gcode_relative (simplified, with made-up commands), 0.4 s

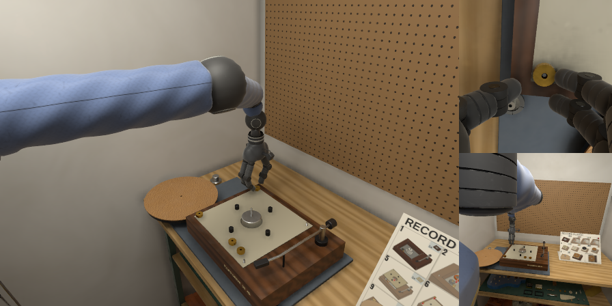R 968 -261 118, -1 0 -100, -98 22 1, 32, tips 0 -27 176, 15 30 179, -15 26 178. Base. Camera 124 -862 796, 67 58 -47, 64 -77 -5

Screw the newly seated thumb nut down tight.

G91 G1 X-10.1 Y-11.8 Z-2.2 A0.3 B-0.2 C36.5 S29.0
M100 (base) 0.2 0.0 0.2
